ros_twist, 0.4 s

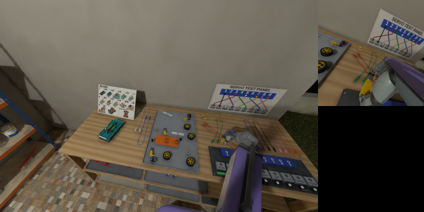R 603 -198 943, 8 24 -97, 96 -28 1, 35, tips 16 7 122, 16 81 123, 7 33 70, -8 28 64, -17 31 57. Base. Camera 39 184 1680, 75 13 -65, 17 -99 0

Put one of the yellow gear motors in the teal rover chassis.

twist: {linear: {x: 0.101, y: 0.271, z: -0.009}, angular: {x: 0.00, y: 0.00, z: 0.00}}
gripper: {position: 0.019}
thumb: {thumb_x: 0.000, thumb_y: 0.000, thumb_z: 0.000}
index: {index_x: 0.000, index_y: 0.000, index_z: 0.000}
middle: {middle_x: 0.000, middle_y: 0.000, middle_z: 0.000}
ring: {ring_x: 0.000, ring_y: 0.000, ring_z: 0.000}
little: {little_x: 0.000, little_y: 0.000, little_z: 0.000}
cmd_vel: {linear: {x: 0.000, y: 0.000}, angular: {z: 0.000}}
